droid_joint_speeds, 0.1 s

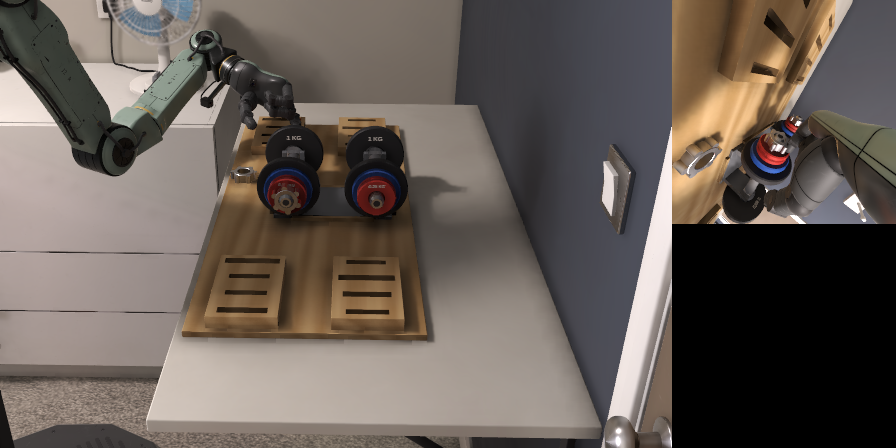R joints -27 20 95 -77 -107 -23, 553 -11 124, -35 -91 -24, 93 -30 -21, 45, tips 19 13 148, 17 103 149, 8 53 89, -14 48 80. Torso joints 668. Base. Camera -144 -1385 738, 46 75 -48, 85 -52 1

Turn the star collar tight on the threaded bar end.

[-0.04, -0.07, -0.01, 0.02, -0.02, 0.09, 0.64, 0.000, 0.000, 0.000, 0.000, 0.000, 0.000, 0.000, 0.000, 0.000, 0.000, 0.000, 0.000, -0.001, 0.000, 0.000, 0.00]
